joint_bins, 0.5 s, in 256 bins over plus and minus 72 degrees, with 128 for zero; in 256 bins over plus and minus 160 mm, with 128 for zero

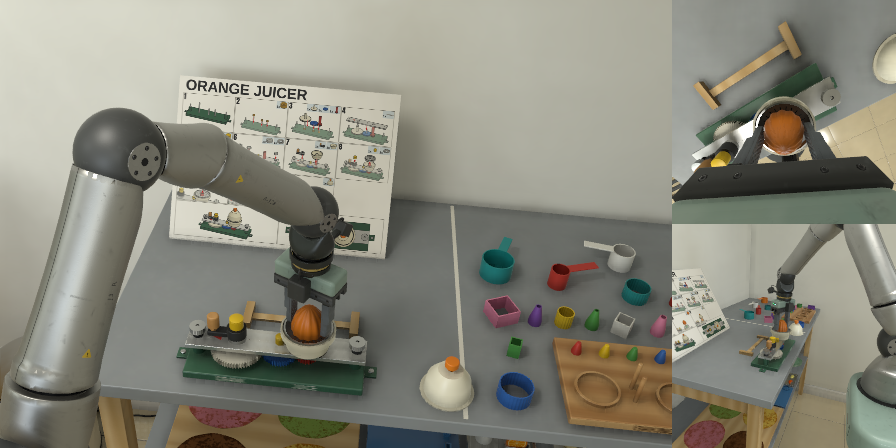R joints 16 27 -22 106 13 49 -19, 451 -271 112, 0 0 -100, -42 -91 0, 56. Torso joints 532. Base. Camera -473 -351 990, 81 4 -59, 9 -99 5

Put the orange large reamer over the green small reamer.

128 128 128 128 128 128 128 165 128 128 128 128
